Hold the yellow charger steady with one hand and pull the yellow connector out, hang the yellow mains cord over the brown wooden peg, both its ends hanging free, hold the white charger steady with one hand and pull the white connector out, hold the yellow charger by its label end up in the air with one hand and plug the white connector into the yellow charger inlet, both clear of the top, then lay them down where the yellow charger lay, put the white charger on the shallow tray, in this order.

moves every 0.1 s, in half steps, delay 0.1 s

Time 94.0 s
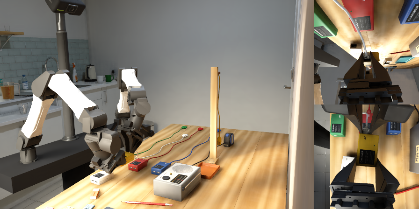C511 R462608518521584551587508452049 L465605529465578448583500444019

hold
R500500500500500500500 L500500500500500500500
hold
hold
hold
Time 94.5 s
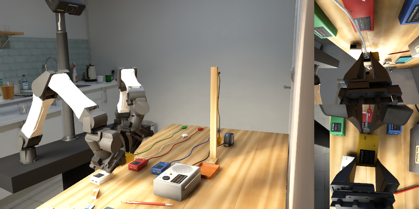C511 R461609518519585549587508452049 L466606530467580450583500445019

hold
R518484515510498490500 L484470463482506506500
R529474530516496484500 L467450438470510508500
R531464542522496483500 L447428420459518512500
R530458561527494482500 L424408403448524514500
R533452578533492481500 L398390388437532518500
R537446592537488481500 L377370375427538521500
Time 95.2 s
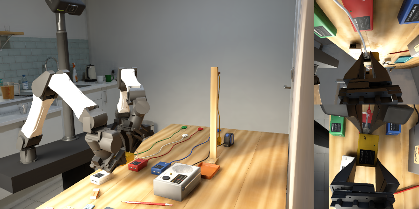C511 R462608518521584550587507452049 L465605529467579448583499445019

R539442600541488479500 L362358369422534524500
R540440606543488478500 L354352367418532526500
R541440608 L359358364415550521500
L369362361416570518500
R542438605543490478500 L363354362418552522500
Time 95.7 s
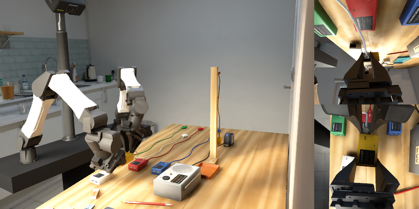C511 R462608519520584551588508453049 L465605529467578447584499445019

L353346365418530526500
L358354365416542523500
R542438605 L373364363418566517500
R541442592538492478500 L386372370424558516500
R541448580533490477500 L393380382429536518500
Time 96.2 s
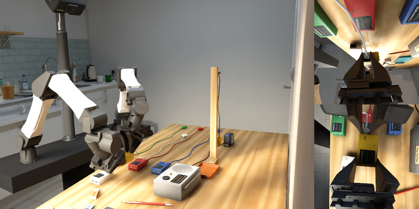C511 R462608518521584551587508451049 L465605528465579450581500442019

R537448580 L392382385430528519500
R537448580533488477500
hold
L392384385
R500500500500500500500 L500500500500500500500
hold
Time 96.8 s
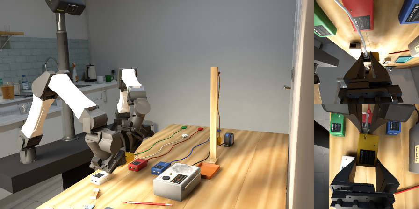C511 R462608518520584550587508452049 L465606529466579449583500445019

hold
hold
hold
R511486498504500491500 L502490487492500502500
R517478497504500484500 L506490487490500503500
R519478501 L501492490
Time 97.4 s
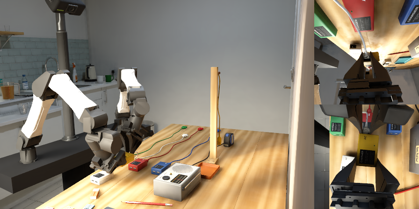C511 R462609517521584549587506451049 L467606529467579448584500446019

R515478505
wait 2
R509478499504500491500 L503500501501500502500
R507480492502502492500 L507506508503498501500
R504484486498502492500 L514516517509496499500
R504486484 L518522524512494500500
R506482499500502493500 L506504506503498501500
R510478513507500492500 L491482484492502502500
R512478516 L490482483490502503500
L495482484
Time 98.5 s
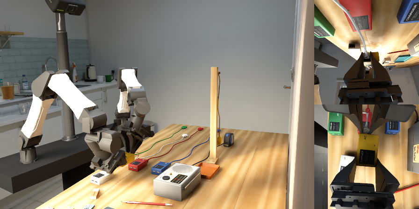C511 R462609517522585549587506451049 L466606529467578448584499445019

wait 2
L499480494492502502515
L502474503495502503500
L497462518
L490458527494504501500
L459484512493506500500
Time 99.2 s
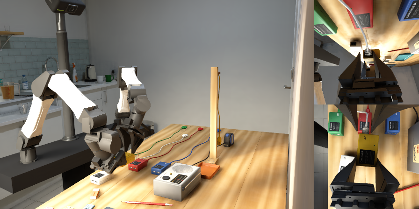C511 R462609517522584549587506451049 L466601532465577447583499444034

R511480507 L427518485491508501524
R516490495505500493500 L403536459491508501500
R528500484508500493500 L396532444491510501519
R549508477508500491500 L396526444491514505500
R560514477509498488500 L408520452
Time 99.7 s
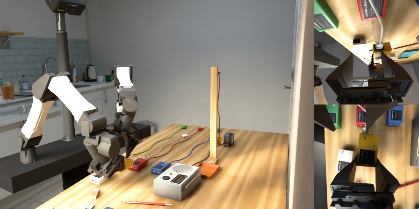C511 R463615510517587546587509451049 L452606524468576443582492444075

R562518480 L420512470493516508500
R547526485508500486500
R526532497
R513534506510500494500 L493496495
R510528510
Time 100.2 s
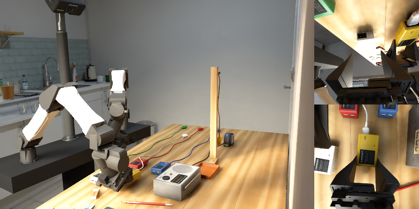C511 R469624506519587546587506452049 L444608522464575444579493439075

R512520509
R511508503
hold
hold
hold
R502504503503500498513 L496500493498502504500
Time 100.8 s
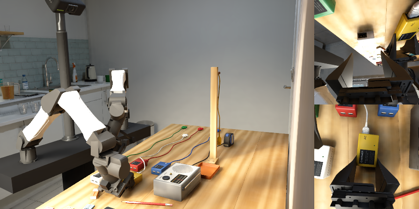C511 R470626507521585548587505452049 L444607522463574444579493439075

L495504491499502505494
L497510490
R499504503 L494514490498500504495
R501484497502500499500 L496518489498500504500
R501462495501500497500 L495524491
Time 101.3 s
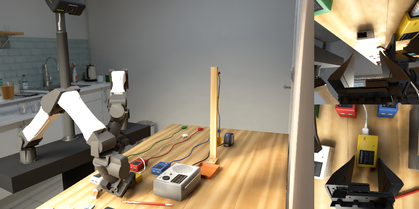C511 R470625506522584549587505451062 L442609520461572443579494438068

R498432489 L498534497502502503500
R489410485 L498538501
R464406474 L492536502504502502500
R437416467501500497500 L495532503
R418436462 L498526501
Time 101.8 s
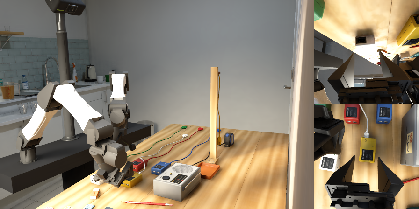C511 R464609502523584549587504451062 L442615519460572444578495438068

R408456465501500502500 L498524501
R407470471 L498524501
R413476474 L498524504
R431480480 L498520504
R450484485 L498516504
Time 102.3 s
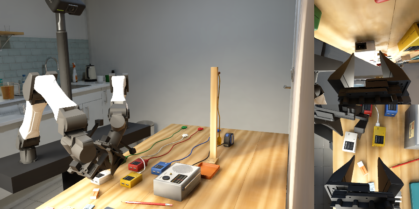C511 R446602495522584549587505451062 L442619519460572444578495438068

R470490492
hold
hold
hold
L506508503500500500492
L515508505500500500460
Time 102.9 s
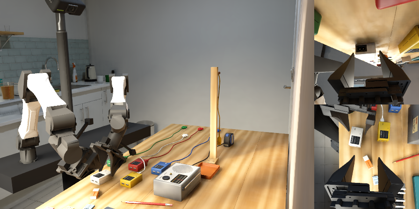C511 R441601494522584549587505451062 L442619519460572444578495438068

L508506507500500500460
L507504505500500500490
L507506505500500500490
L507504505502498499490
L506504503502498499500
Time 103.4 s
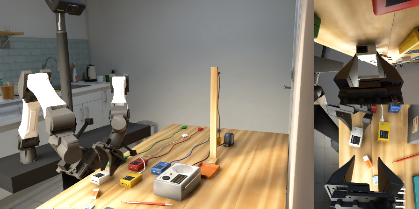C511 R441601494522584549587505451062 L443620519459571443578495438050

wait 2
L506484503
L507460505
L510424506499498498500
L519392501
L547390501490494494500
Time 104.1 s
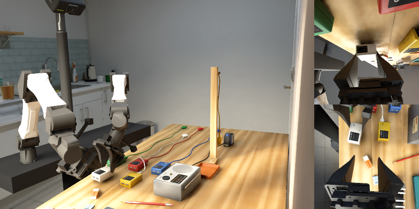C511 R441601494522584549587505451062 L445610523460574446579498438050

L579408505488490491500
L605434511487488489500
L618452513487488489500
L620466521489488488500
L620472523491486489500
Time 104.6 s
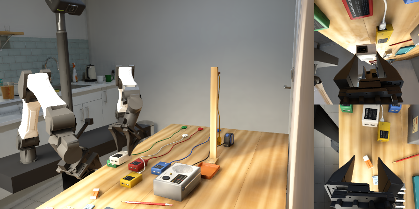C511 R441601494522584549587505451062 L468601527471574439583488446050

L617472527491486489500
L618470524490486487500
L620472521490488487500
L623474517490488487500
L626470518490486487500
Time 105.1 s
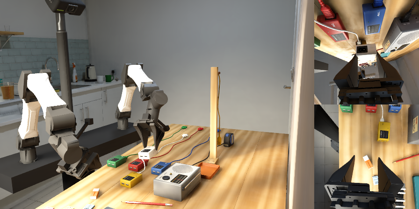C511 R441601494522584549587505451062 L495599534484574435588480456050

L626472518490486487500
L621484513491488489500
L614496506491488489500
L605510490494490490500
L594516476495492491500
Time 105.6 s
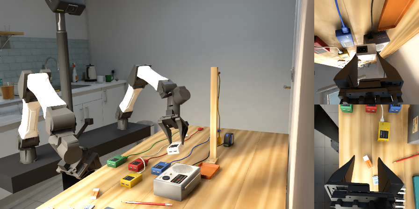C511 R441601494522584549587505451062 L522599538498573431590471466050

L588522465493492492500
L577524465493494492500
L561520470496496493500
L548514475497496495500
L530504485
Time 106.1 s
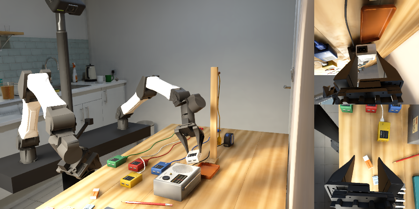C511 R441601494522584549587505451062 L538606531504571430590467471050

L516498491
hold
hold
L522492501495502496500
L535498505494506497500
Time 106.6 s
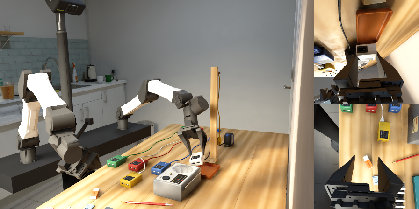C511 R441601494522584549587505451062 L540607531504572430590467471050

L543506510494508497500
L544512512494508497500
L533520509
L520522502495504499500
L511516496
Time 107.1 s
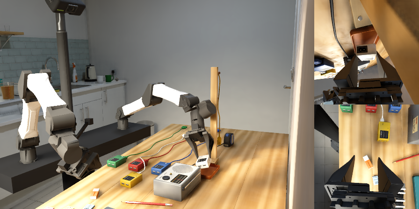C511 R441601494522584549587505451062 L547614535501571429589467468050

L508512493
L505504493
L503500494496502498500
hold
L508494498
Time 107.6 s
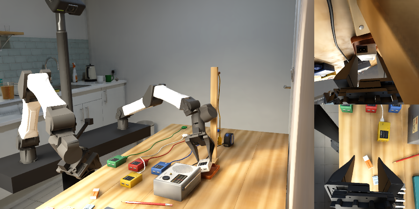C511 R441601494522584549587505451062 L548617535501571429588466468050

hold
hold
hold
hold
hold
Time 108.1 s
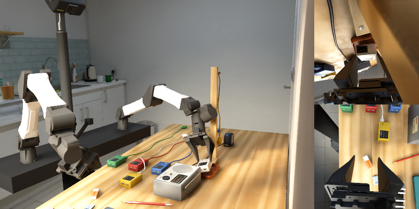C511 R441601494522584549587505451062 L548616535501571429589466468050

hold
hold
hold
hold
hold
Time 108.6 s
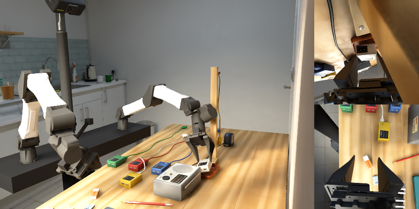C511 R441601494522584549587505451062 L548616535501571429589466468050

L504496495
L504500495496502498510
L503500494496502498504
hold
hold
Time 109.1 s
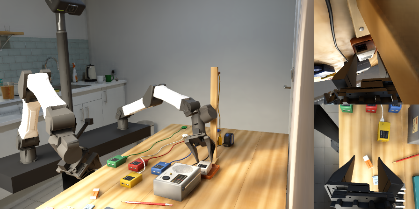C511 R441601494522584549587505451062 L548617535502570429588466468054

L503496498497502499504
hold
hold
hold
L503496498
hold
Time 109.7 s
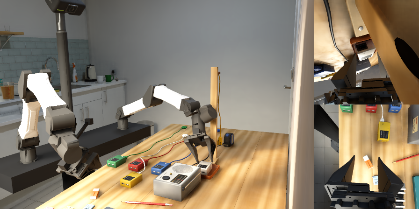C511 R441601494522584549587505451062 L548617535501570429588465468058

L501494497499500498504
L493478495
L483456498500500500508
L463428500
L448410507497500499500
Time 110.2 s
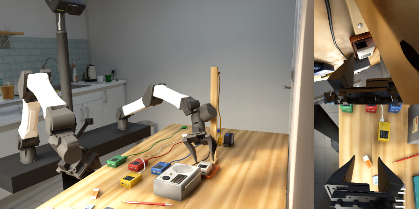C511 R441601494522584549587505451062 L546613534501570429588466467070

L436412532
L431428561
L431444584
L430454591498500497500
L429466594
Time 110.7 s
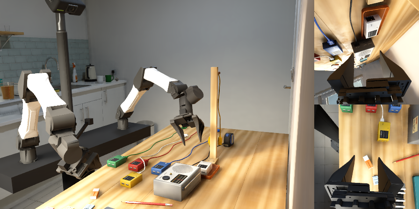C511 R441601494522584549587505451062 L531596546501569428588465468070

L430476598500500500500
L431484600
L430490598500500500504
L429494594500500500500
L431496588501500502505
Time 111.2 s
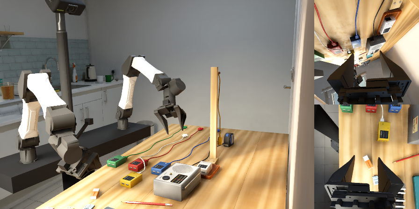C511 R441601494522584549587505451062 L514591568502569428588464468074

L446498570
L462496550
L479498528
hold
hold
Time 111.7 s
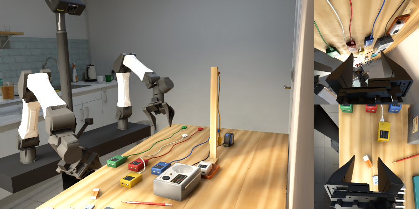C511 R441601494522584549587505451062 L505590581502570428588465468075

hold
hold
hold
L499498503
hold
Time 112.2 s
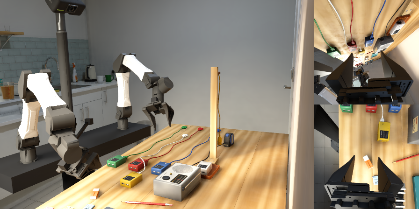C511 R441601494522584549587505451062 L504590581502570428588465468075

hold
hold
hold
hold
hold
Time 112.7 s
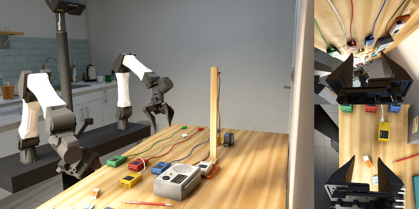C511 R441601494522584549587505451062 L504590581502569428588465468075

hold
hold
hold
hold
hold
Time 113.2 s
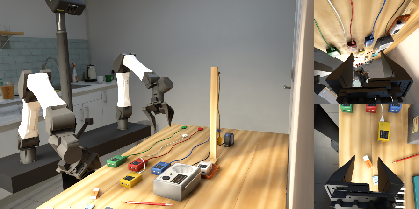C511 R441601494522584549587505451062 L504590581502569428588465468075

hold
hold
